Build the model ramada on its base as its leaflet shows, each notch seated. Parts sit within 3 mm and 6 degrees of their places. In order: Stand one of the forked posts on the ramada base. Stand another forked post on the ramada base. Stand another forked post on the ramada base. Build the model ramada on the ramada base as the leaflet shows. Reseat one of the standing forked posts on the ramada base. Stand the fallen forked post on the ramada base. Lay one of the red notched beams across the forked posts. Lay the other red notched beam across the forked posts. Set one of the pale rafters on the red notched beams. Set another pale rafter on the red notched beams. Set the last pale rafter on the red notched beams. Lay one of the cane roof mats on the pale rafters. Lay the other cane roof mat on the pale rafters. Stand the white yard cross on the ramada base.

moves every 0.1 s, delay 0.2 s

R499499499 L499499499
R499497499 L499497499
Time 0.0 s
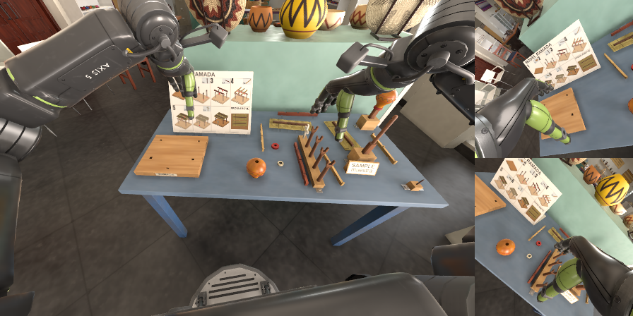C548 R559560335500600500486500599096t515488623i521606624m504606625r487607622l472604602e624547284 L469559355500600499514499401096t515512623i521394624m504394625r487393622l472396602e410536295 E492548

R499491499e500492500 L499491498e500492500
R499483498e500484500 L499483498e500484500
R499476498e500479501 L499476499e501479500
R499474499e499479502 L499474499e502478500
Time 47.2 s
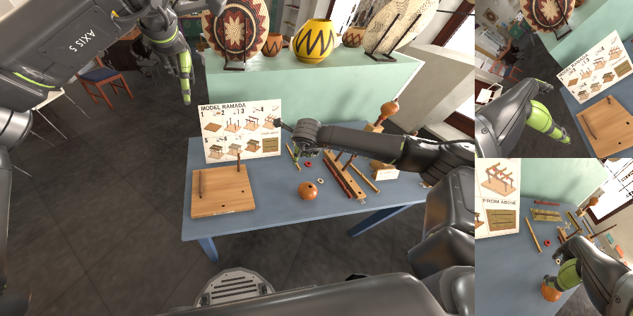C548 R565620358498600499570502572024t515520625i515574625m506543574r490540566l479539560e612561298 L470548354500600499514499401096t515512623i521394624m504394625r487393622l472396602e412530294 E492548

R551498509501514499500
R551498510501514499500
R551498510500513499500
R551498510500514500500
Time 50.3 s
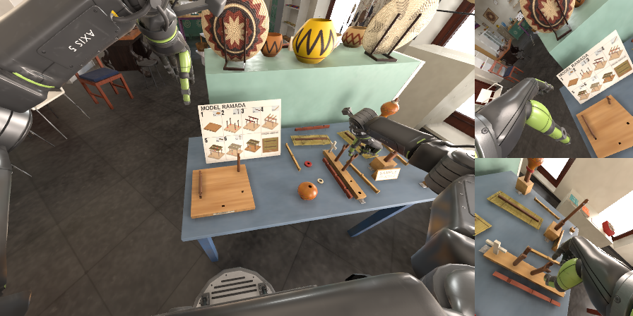C548 R638630373501600499599499515022t515521624i515573625m506543574r490540566l479539560e614564295 L469548354500600499514499401096t515512623i521394624m504394625r487393622l472396602e412530294 E492548

R499499498
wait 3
Rt500505500i500496500
hold
Rt500505500i500496500
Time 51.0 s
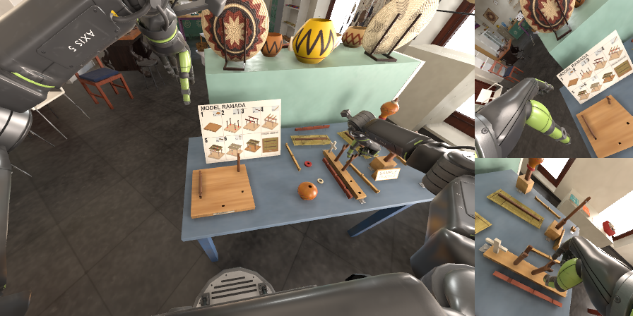C548 R638631374501600499599499515023t515520625i515573625m506543574r490540566l479539560e614565295 L469548354500600499514499401096t515512623i521394624m504394625r487393622l472396602e412530294 E492548

Rt500505500i500496500
Rt500504500i500496500
Rt500505500i500496500
Rt500505500i500496500
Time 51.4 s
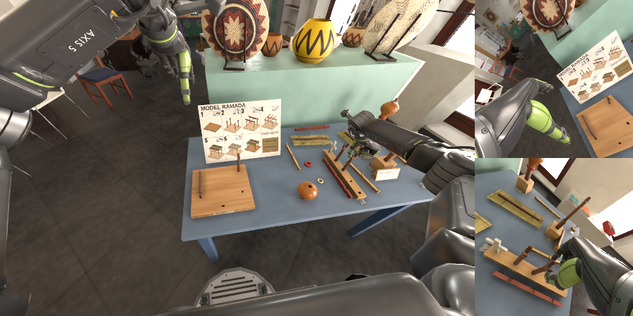C548 R638631374501600499599499515015t515526625i515569625m506543574r490540566l479539560e614565295 L469548354500600499514499401096t515512623i521394624m504394625r487393622l472396602e412530294 E492548

Ri500495500
Rt500505498i501494498
Rt501511496i502488496m500500497r500500497l500500498
Rt502517494i503484494
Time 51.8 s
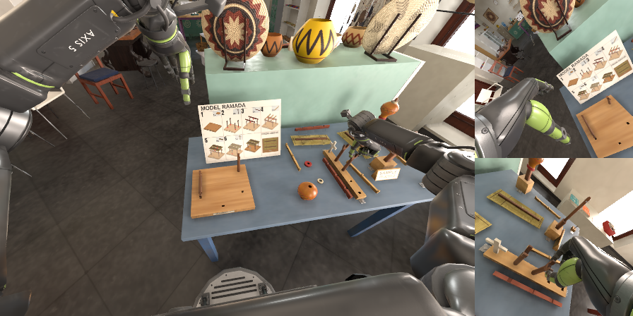C548 R638631374501600499599499515010t515530625i515566626m506543574r490540566l479539560e614565295 L469548354500600499514499401096t515512623i521394624m504394625r487393622l472396602e412530294 E492548

Ri502485495m500500497r500500497l501500497
R499496499m500500497r500500497
R499492499t501516495m500500497r500500497l501500498
R499487499m500500497r500500497l500500498
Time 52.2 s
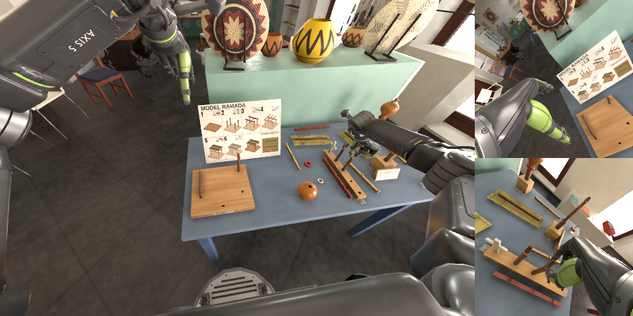C548 R638631374501600499599499515008t515531624i516564625m506543571r490540563l479539557e614565295 L469548354500600499514499401096t515512623i521394624m504394625r487393622l472396602e412530294 E492548

R499482498
R492479497500498499500m500500497r500501497l500500498
R479480494500495499500
R466482491500490500500m500500497l500501498
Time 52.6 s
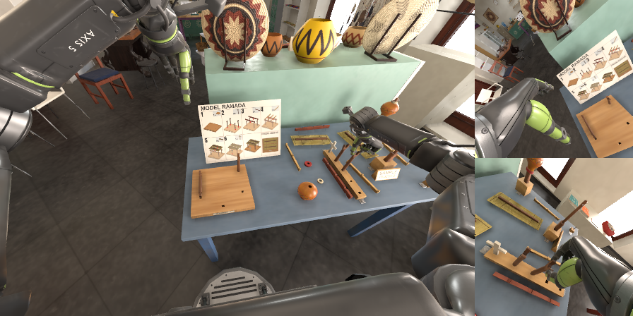C548 R637627374501600500599499515008t515531624i515564625m506543568r490540560l479539555e615563294 L469548354500600499514499401096t515512623i521394624m504394625r487393622l472396602e412530294 E492548

R456486489500485500500
R450489488500482500500t502516495m500501498r499501499l500501498
R448492488500481500500
R447494488500481501500e502496498
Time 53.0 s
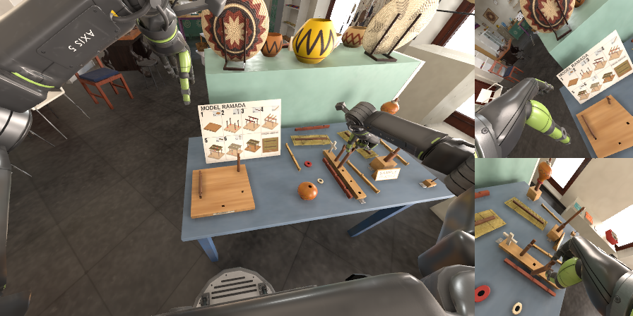C548 R624620371502600500596498529008t515531624i515564625m507543564r491541558l479540553e619560290 L469548354500600499514499401096t515512623i521394624m504394625r487393622l472396602e412530294 E492548

R448495488499481501500m500501499r500501499l500501499e500495501
R448495488499481500500
R447496487499481500500
R448495487500481501500
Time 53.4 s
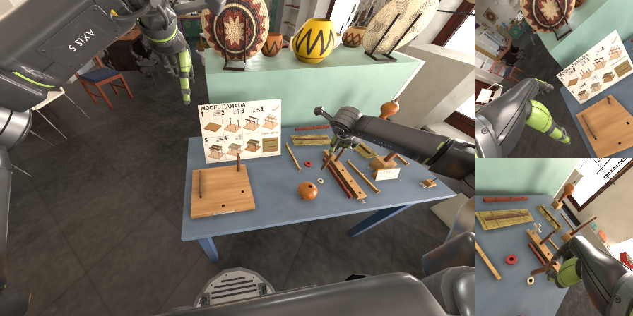C548 R601617366501600500583499555009t515531624i515564625m507545563r490542557l478541551e620558288 L470548354500600499514499401096t515512623i521394624m504394625r487393622l472396602e412530294 E492548

R449495488500482501500
R448496488499482500500
R447496488499481500500
R447495488500481501500
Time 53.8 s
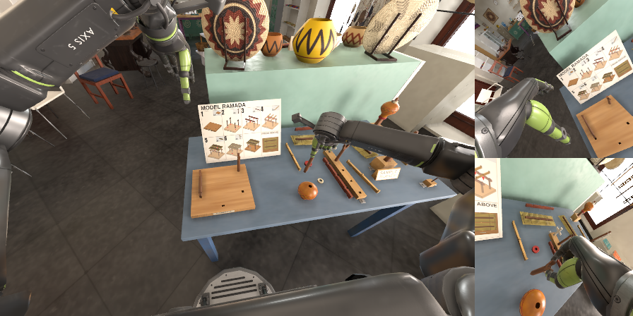C548 R579615361501600501564499577009t515531624i515564625m507545562r490542556l478542551e618558291 L470548354500600499514499401096t515512623i521394624m504394625r487393622l472396602e412530294 E492548

R448495487500481501500
R448495487500481500500
R448495488500482500500
R448496488500482500500
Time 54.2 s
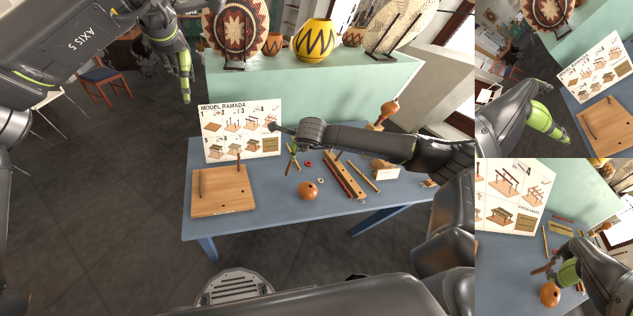C548 R555614356501600500539500592009t515531624i515564625m507545562r490542556l478542551e612559298 L470548354500600499514499401096t515512623i521394624m504394625r487393622l472396602e412530294 E492548

R448497488500481500500e475498520
R448499488500481500500
R448501487500481501500
R455506489499484501500
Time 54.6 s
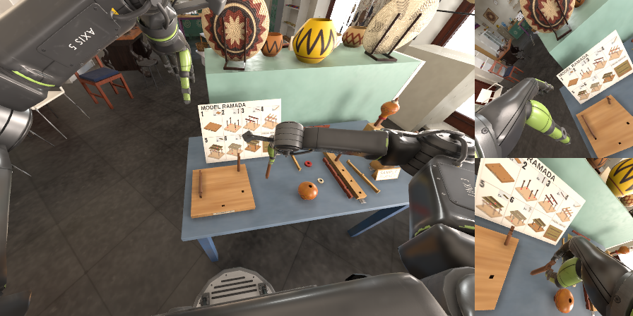C548 R535613352502600500516499599009t515531624i515564625m507545562r490542556l478542551e602559307 L470548354500600499514499401096t515512623i521394624m504394625r487393622l472396602e413530294 E492548

R466510491500488500500
R479510494500492500500
R490508496
R497505498
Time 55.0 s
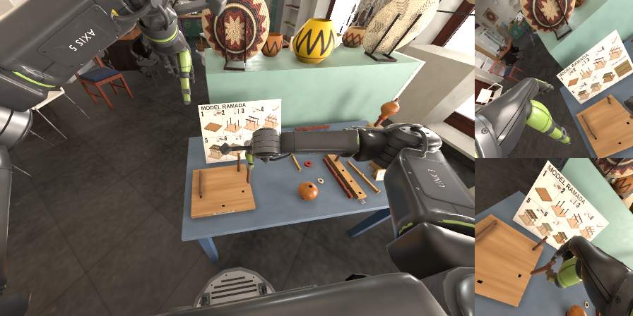C548 R513616347502600500488500599009t515531624i515564625m507545562r490542556l478542551e591562313 L470548354500600499514499401096t515512623i521394624m504394625r487393622l472396602e413530294 E492548

hold
hold
hold
hold
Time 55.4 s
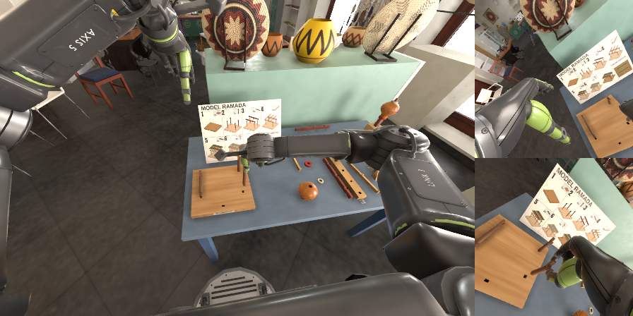C548 R511619347501600500485500599009t515531624i515564625m507545562r490542556l478542551e589563314 L470548354500600499514499401096t515512623i521394624m504394625r487393622l472396602e413530294 E492548

hold
R501499499
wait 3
Rt501516495r500501499l501499502
hold
